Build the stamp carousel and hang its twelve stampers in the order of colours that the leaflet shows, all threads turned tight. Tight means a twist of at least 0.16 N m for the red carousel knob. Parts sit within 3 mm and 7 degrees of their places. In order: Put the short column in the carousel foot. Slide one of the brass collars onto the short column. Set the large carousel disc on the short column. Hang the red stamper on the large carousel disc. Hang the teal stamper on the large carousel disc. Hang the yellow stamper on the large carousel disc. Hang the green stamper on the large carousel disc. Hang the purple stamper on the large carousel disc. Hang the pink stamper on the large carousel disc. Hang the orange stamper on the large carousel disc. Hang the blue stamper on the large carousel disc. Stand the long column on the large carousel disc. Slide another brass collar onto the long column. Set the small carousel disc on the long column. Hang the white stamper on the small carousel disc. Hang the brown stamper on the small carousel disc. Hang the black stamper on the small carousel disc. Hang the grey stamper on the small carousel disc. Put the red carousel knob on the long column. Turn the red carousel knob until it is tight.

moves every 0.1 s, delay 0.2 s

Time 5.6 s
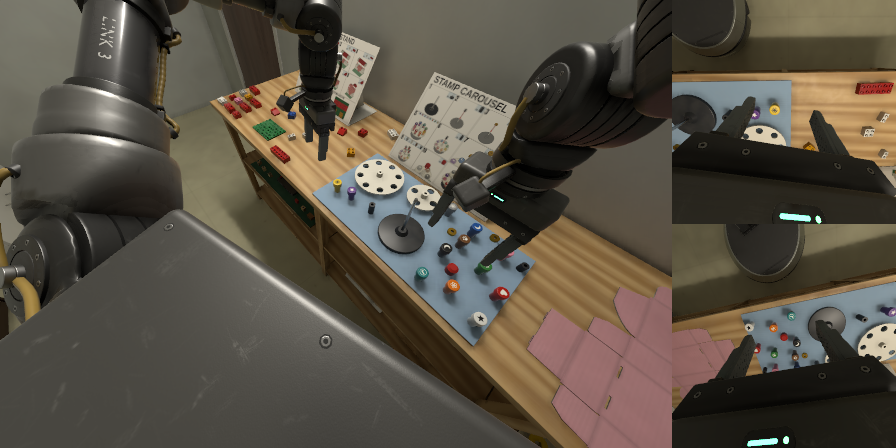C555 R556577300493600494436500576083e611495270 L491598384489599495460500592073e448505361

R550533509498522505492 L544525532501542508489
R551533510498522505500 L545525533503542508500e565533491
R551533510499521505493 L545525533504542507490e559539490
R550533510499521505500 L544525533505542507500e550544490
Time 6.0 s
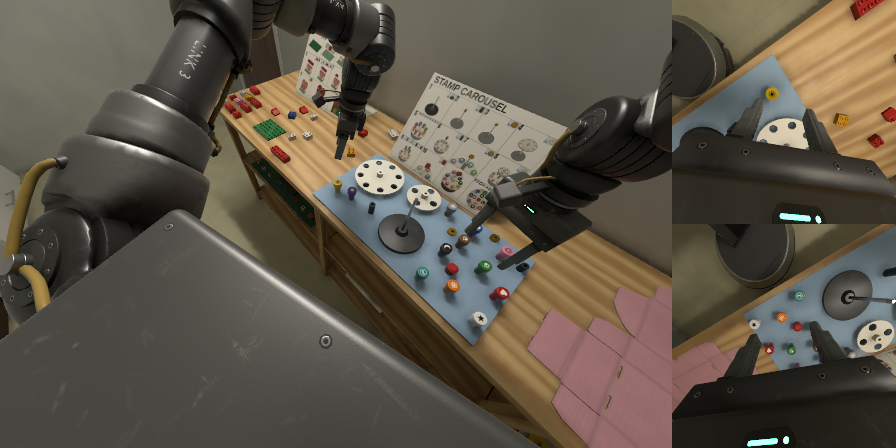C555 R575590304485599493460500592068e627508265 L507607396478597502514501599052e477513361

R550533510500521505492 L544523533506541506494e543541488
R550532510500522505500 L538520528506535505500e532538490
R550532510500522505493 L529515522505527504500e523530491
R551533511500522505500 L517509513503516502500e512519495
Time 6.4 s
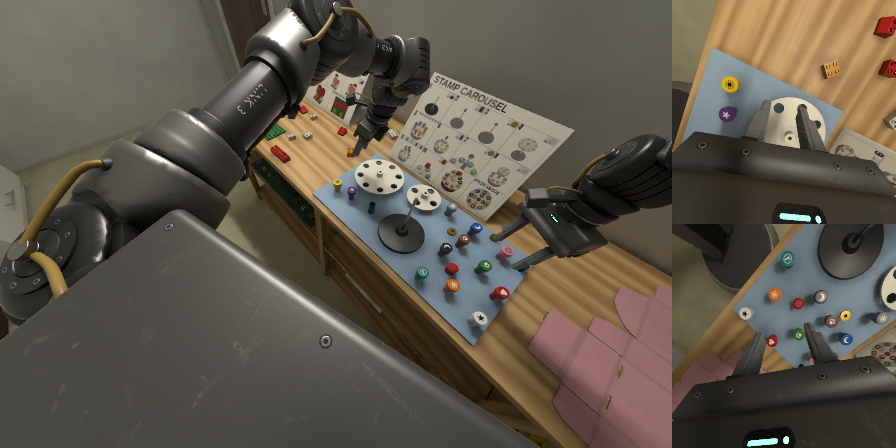C555 R594602309476597497487500599053e639520257 L525617409475595520564501576036e498529357

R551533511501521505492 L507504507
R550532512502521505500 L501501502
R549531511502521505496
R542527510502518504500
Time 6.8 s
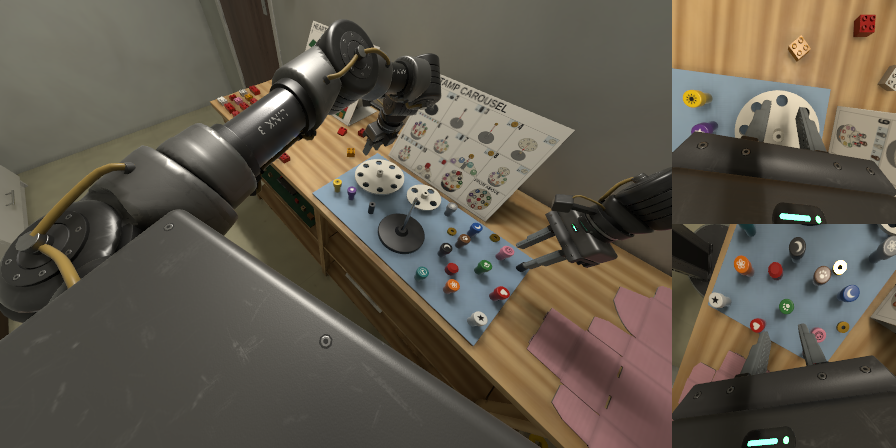C555 R614615313469595504515501599038e645531251 L532621415478593530581501558036e504537354

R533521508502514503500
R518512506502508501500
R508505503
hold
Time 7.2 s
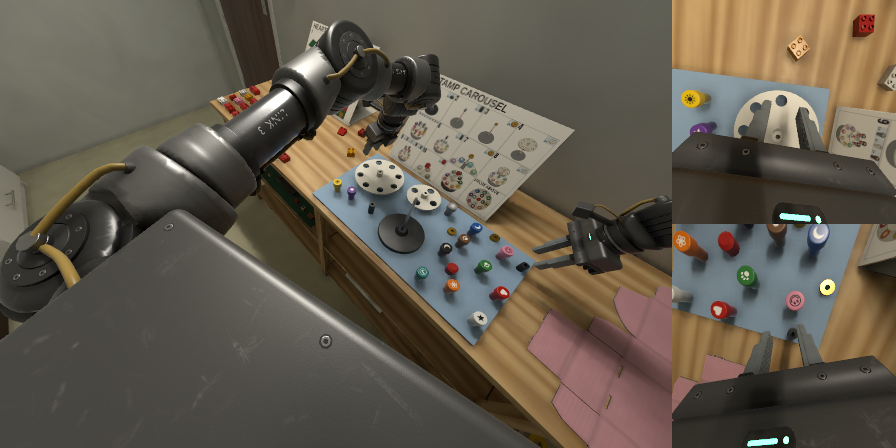C555 R630626317466593514538501592034e648540248 L532621415478593530581500558036e504537355

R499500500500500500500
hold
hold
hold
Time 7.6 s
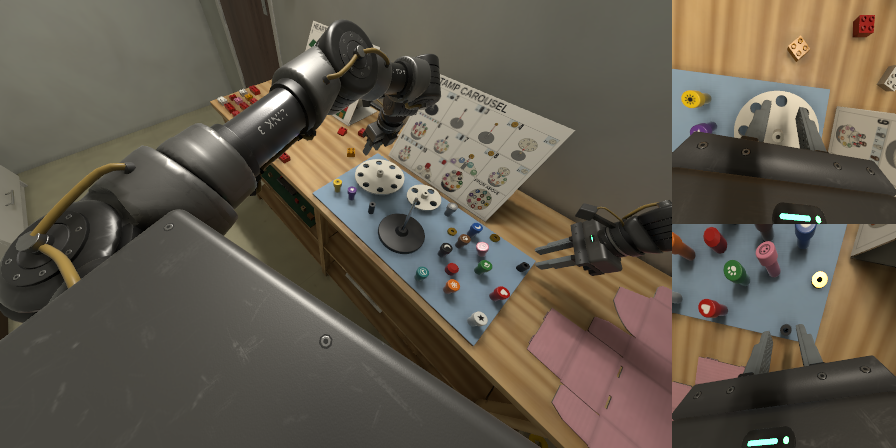C555 R632627317466593516541500591034e649542247 L532621415478593530581500558036e504537355

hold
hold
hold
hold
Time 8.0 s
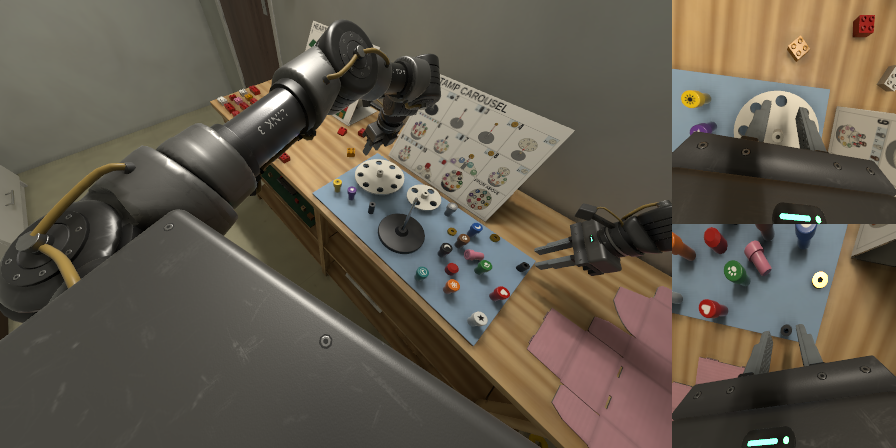C555 R632627317466593515541500591034e648542248 L532621415478593530581500558036e504537355

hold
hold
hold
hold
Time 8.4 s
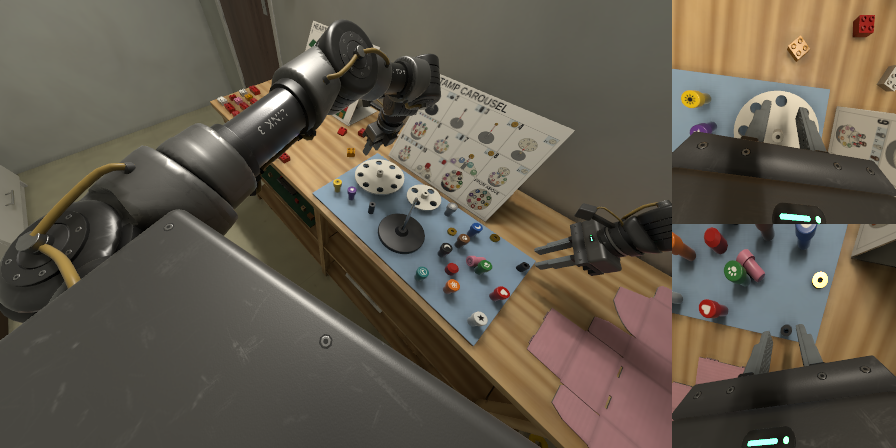C555 R632627317466593515541500591034e648542248 L532621415478593530581500558036e504537355

R500512500
R500524500
R500533500
R500531500
R500522500
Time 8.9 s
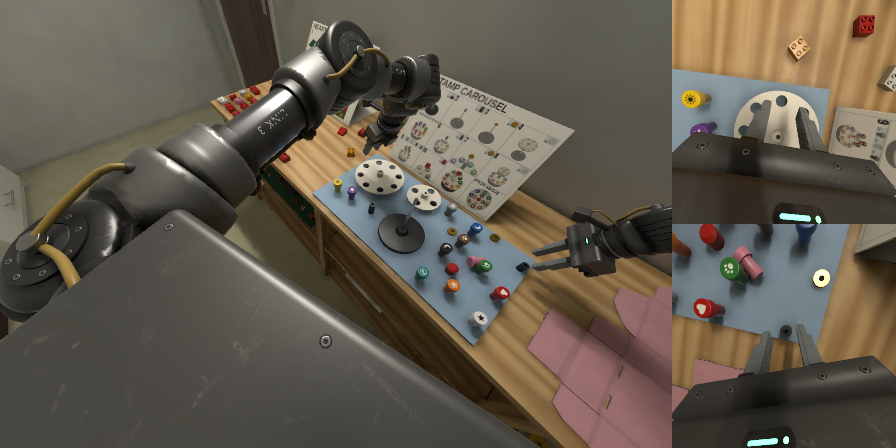C555 R632630317466593515541500591034e648544248 L533621415478593530581500558036e504537355

R500512500
R500503500
hold
hold
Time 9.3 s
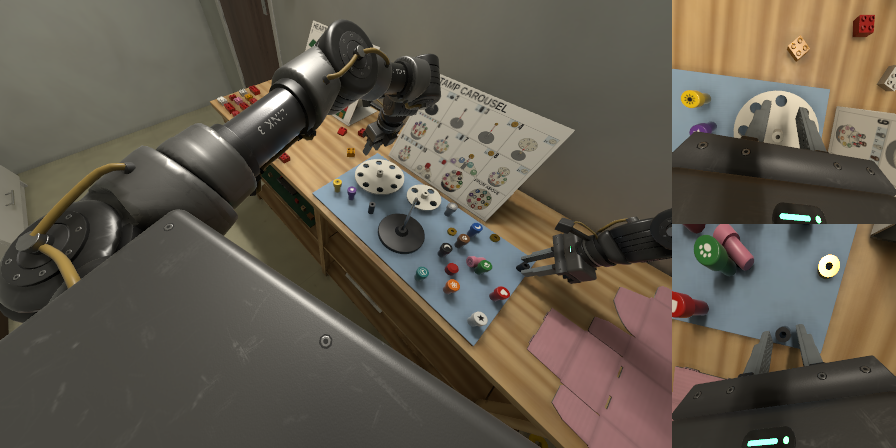C555 R632640317466593515541500591034e647549250 L532621415478593530581500558036e504537355

R500500500500500500481
hold
hold
hold
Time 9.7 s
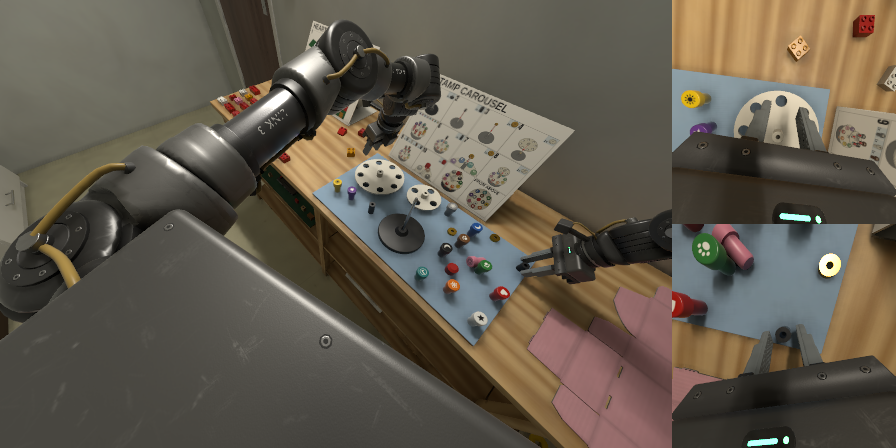C555 R632640317466593515541500591034e647550250 L532621415478593530581500558036e504537355

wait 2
R499488500500500500495
R497475501500501500500
R487462505500504500500
R475459509500507500500
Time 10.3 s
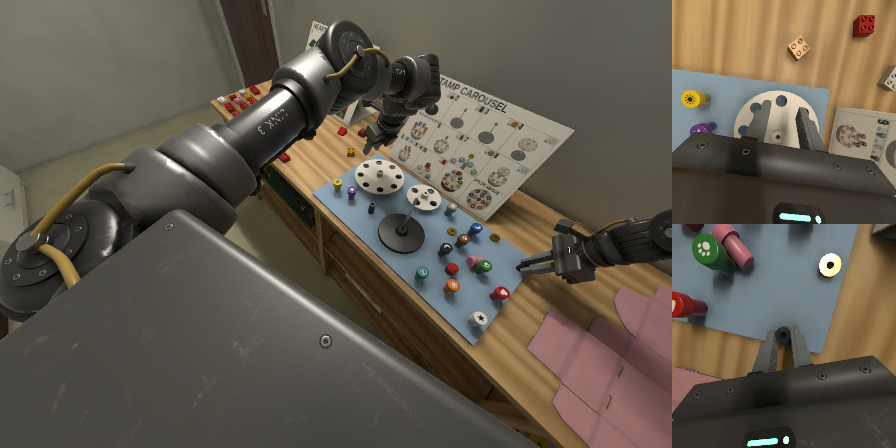C555 R632640317466593515541500591019e647549250 L532621415478593530581500558036e504537355

R463463514500510500500
R455468516500513500500
R451473517500514500500e494487510
R451473518500514500500e492489515
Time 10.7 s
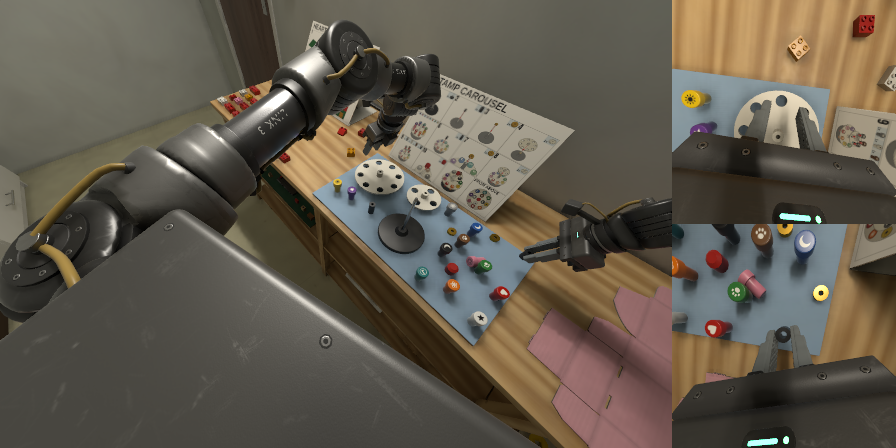C555 R624625320467593518549500587019e648542248 L532621415478593530581500558036e504537355

R451474518500514501500e488488520
R450473518500514501500
R450474518500514500500
R451474517500514500500
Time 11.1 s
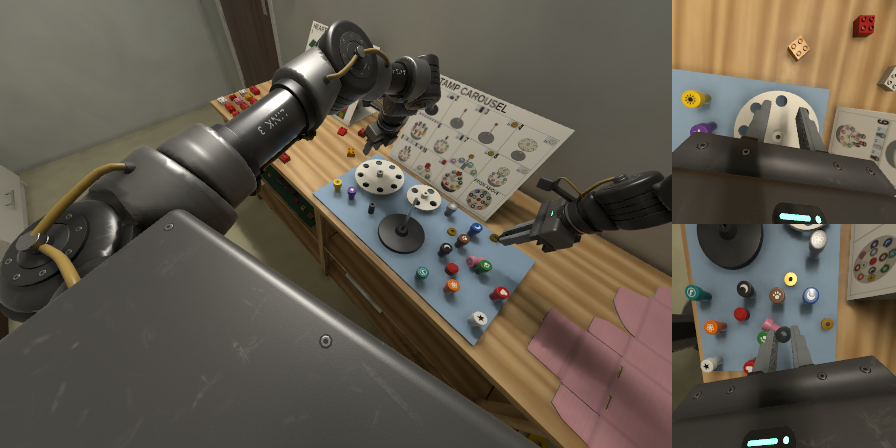C555 R606615327471593524564500577019e645538253 L532621415478593530581500558036e504537355

R450474518500514500500
R451474517500514500500
R451475518500514500500
R450477518500515500500
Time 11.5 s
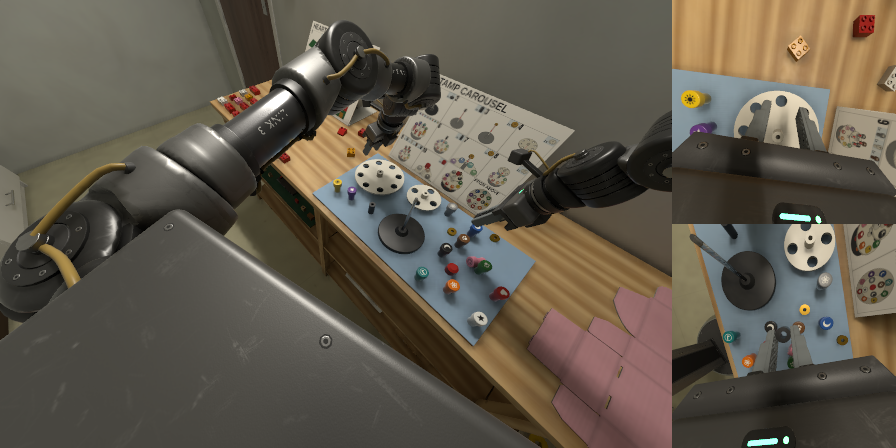C555 R587605333476593529577500563019e638533264 L532621415478593530581500558036e504537355

R448483518500515500500
R449489518500514500500
R455495516501512500500
R465500512501509500500
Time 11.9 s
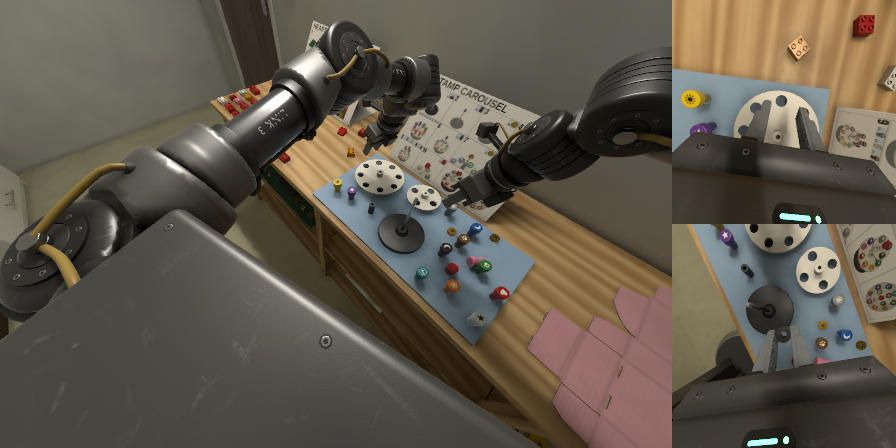C555 R568597340482593533588500547019e624526277 L532621415478593530581500558036e504537355

R481503506500505500500
R493504502
R500503500
R500503500
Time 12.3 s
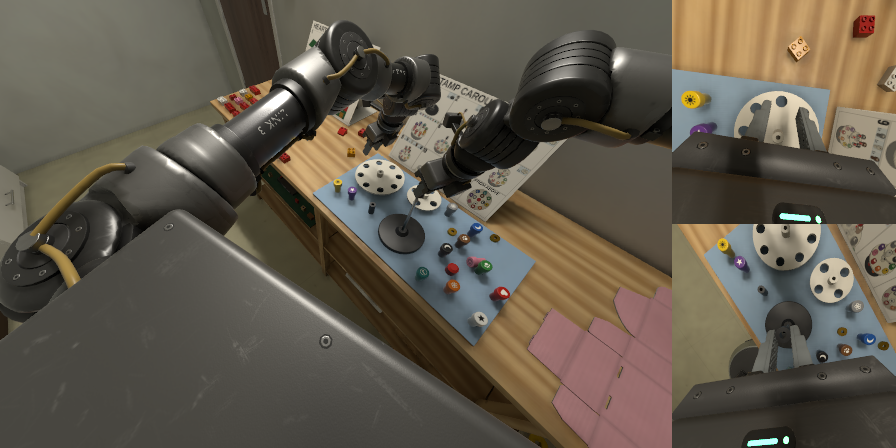C555 R553596345487593535593500536019e612525285 L533621415478593530581500558036e505537354

R500501500
hold
hold
hold
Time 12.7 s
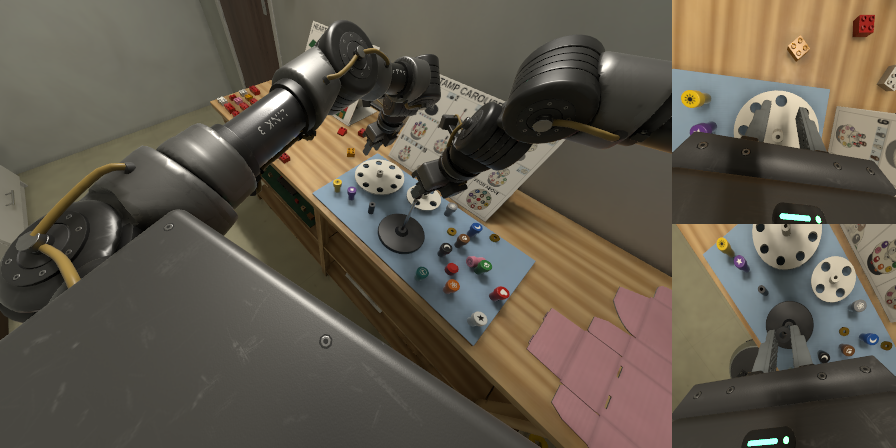C555 R553597345487593535593500535019e611526286 L532621415478593530581500558036e504537355

R500502500
R500504500500501500500
R500505500
R500505500
R500505500
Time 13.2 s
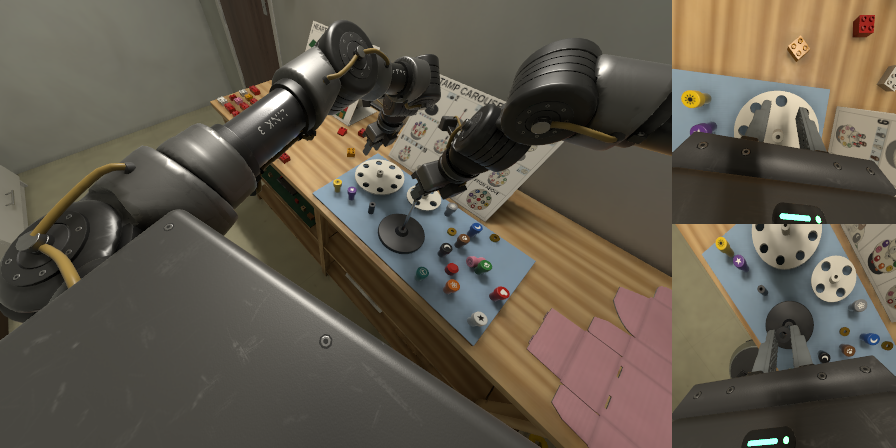C555 R553598345487593535594500535019e611526286 L532621415478593530581500558036e504537355

R500505500
hold
hold
hold
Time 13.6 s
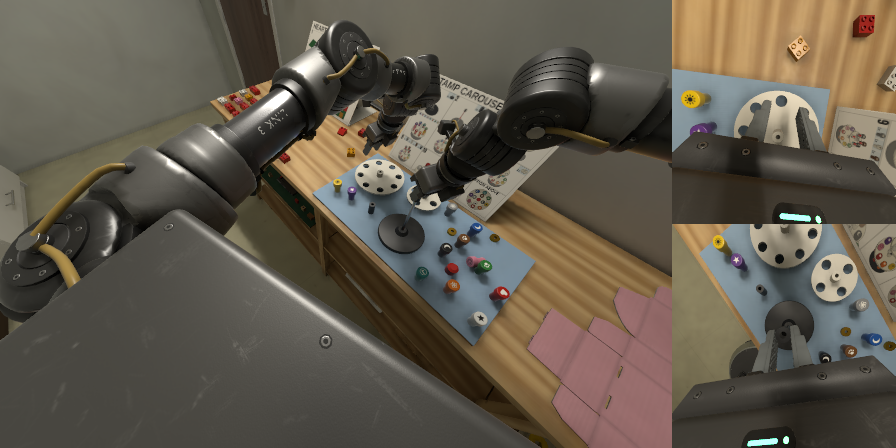C555 R553600345487593535594500535019e611528286 L532621415478593530581500558036e504537355

R500510499
R500522499
R500533500
R500536501e501522503
R500538500
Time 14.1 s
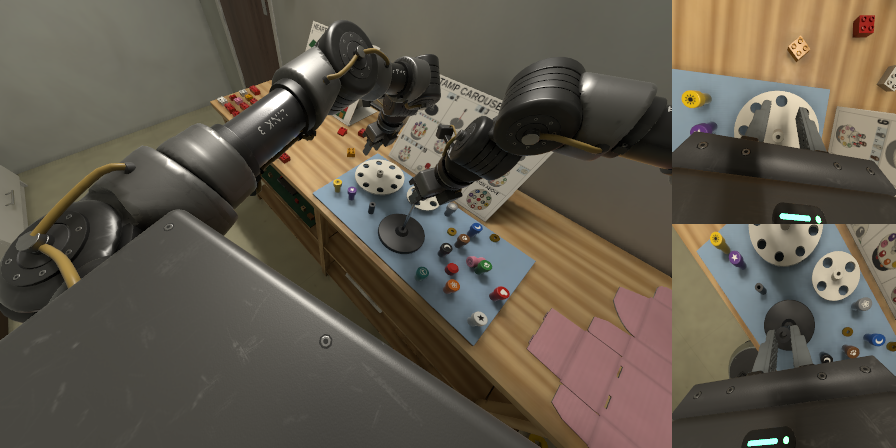C555 R553603345487593535594500535019e611530287 L533621415478593530581500558036e504537355

R500539500
R500539500
R499538500
R500535500
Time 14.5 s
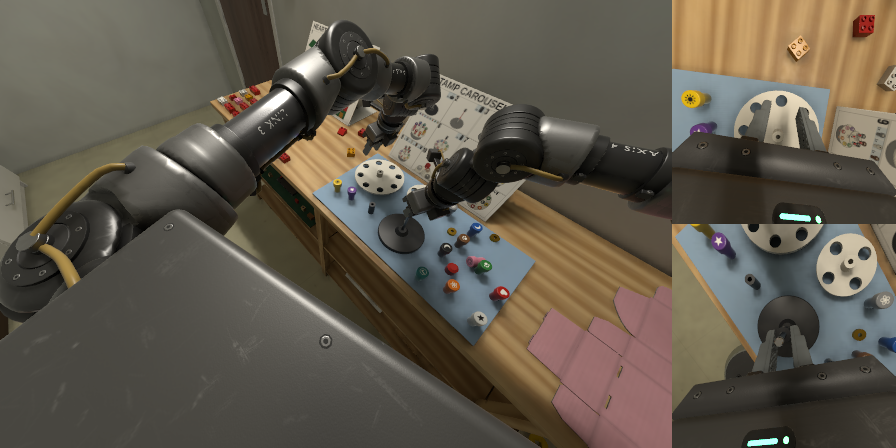C555 R553618345487593535594500535019e611539288 L532621415478593530581500558036e504537355

R500530500
R500520500501500500500
R500510500501500500513
hold
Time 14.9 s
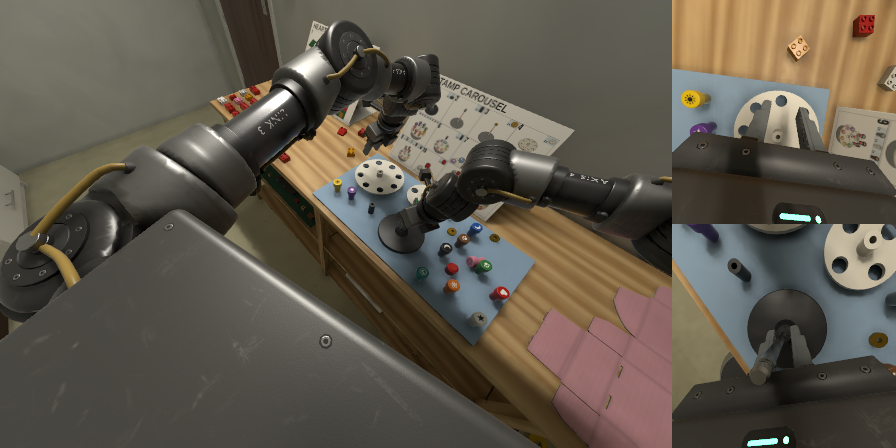C555 R553631345487593535594500535019e611549289 L532621415478593530581500558036e504537355

R500501500
hold
hold
hold
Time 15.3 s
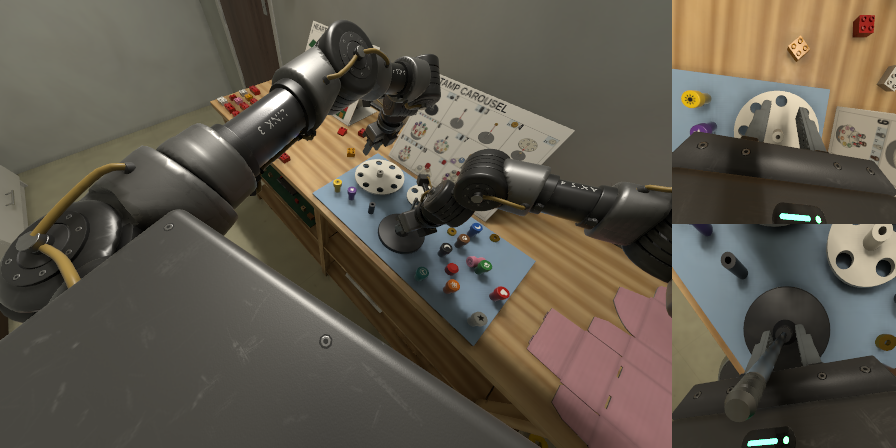C555 R553634345487593535594500535032e611551288 L532621415478593530581500558036e504537355

R501489495 L501500498501504500500
R503477491 L503501496501508500500e488495507
R506462486 L505502494500514500500e484493509
R511457484500501500503 L506504492500517500500e484493509
R526468490499506500500 L508505490500519500500e482493509
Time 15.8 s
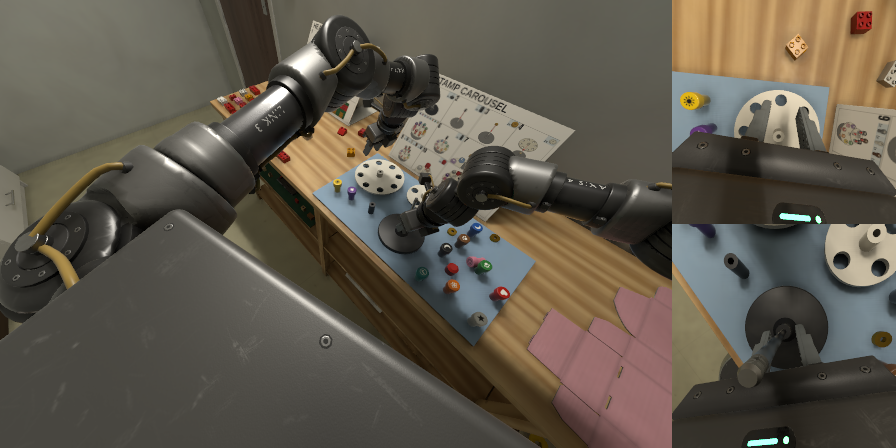C555 R554630344487593536594500535032e612549288 L533621414480593532584500554036e502536355

R542487499499512500504 L509505490500519500500e483497509
R553504507499516500500 L509505490500520500500e483498509
R557513511500517500503 L509506491500520500500e485496507
R555517512500517500500 L508505490500519500500
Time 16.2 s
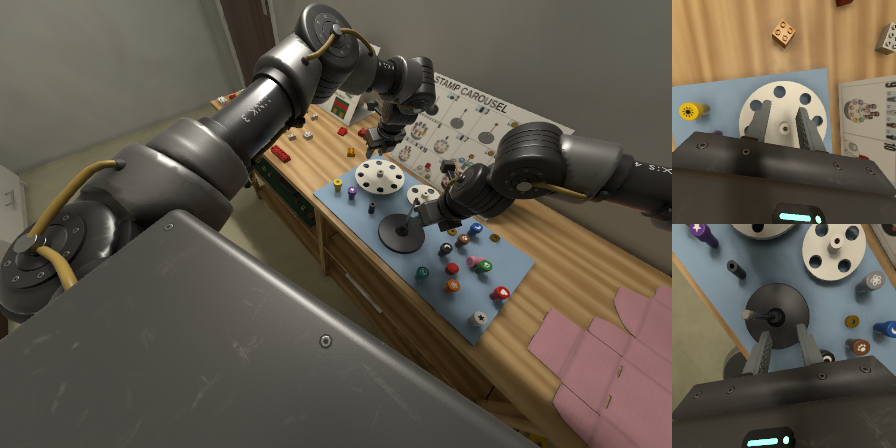C555 R562618340490593536596500528036e619540283 L536623411487593536594500533036e496534359

R553516511500516500500 L508504490499519500500e485498506
R545513510500514500500 L508505489499519500500e484502507
R536511507500511500500 L508506490500519500500e484508508
R520507504 L507505492500516500500e486506506
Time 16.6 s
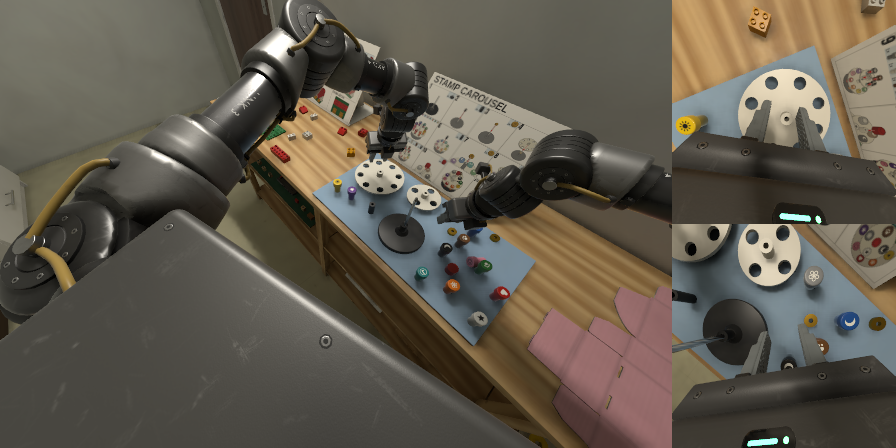C555 R583624345497593537600500506039e626544277 L539625407497593538600500508036e491532361

R508503502 L505503494500513500500e490502504
L503501496e494500502
L501501498500503500500e498498500
R500500500
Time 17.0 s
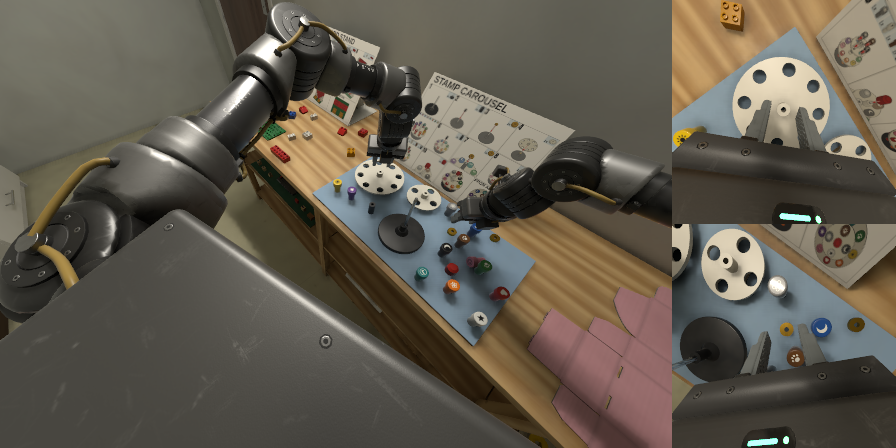C555 R593627347501593537600501497039e629546275 L542627404505593537599500486036e486535363

L500501500
hold
hold
R500508499
